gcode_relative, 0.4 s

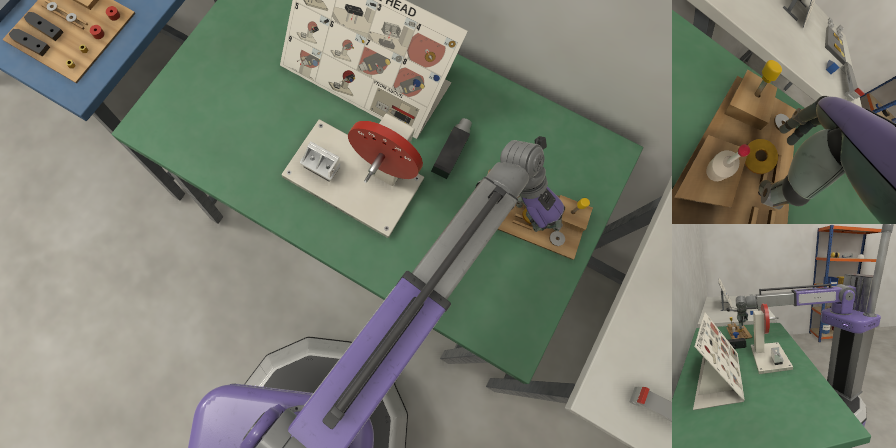R 607 -468 54, 1 2 -100, -52 -86 -2, 60, tips 15 8 123, 23 88 122, 6 78 121, -9 31 78, -18 32 70. Base. Camera 208 -56 1201, 27 4 -96, 12 -99 -1

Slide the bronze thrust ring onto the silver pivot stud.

G91 G1 X0.0 Y0.0 Z0.0 A0.0 B0.0 C0.0 S65.6
M100 (thumb) -0.1 -12.9 -1.0
M100 (index) -4.4 9.7 -2.5
M100 (middle) 1.2 -29.6 -27.8
